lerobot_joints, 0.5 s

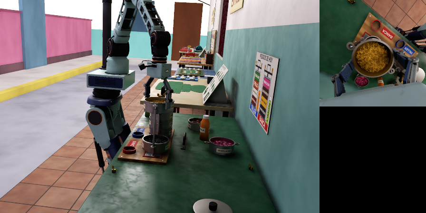R joints 56 35 1 96 -1 50 75, 329 -424 233, 0 1 -100, -77 64 1, 122. Torso joints 423. Base. Camera 496 -1684 548, -12 96 -25, 99 14 5
{"j1.pos": 55.9, "j2.pos": 34.5, "j3.pos": 1.3, "j4.pos": 95.9, "j5.pos": -0.6, "j6.pos": 49.9, "j7.pos": 75.1, "grip.pos": 89, "t1.pos": 422.7, "forward.pos": 0.0, "left.pos": 0.0, "turn_left.pos": 0.0}

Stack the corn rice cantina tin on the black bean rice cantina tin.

{"j1.pos": 55.7, "j2.pos": 35.1, "j3.pos": 1.2, "j4.pos": 96.5, "j5.pos": -0.5, "j6.pos": 48.7, "j7.pos": 75.1, "grip.pos": 82, "t1.pos": 422.8, "forward.pos": 0.0, "left.pos": -0.1, "turn_left.pos": 0.0}
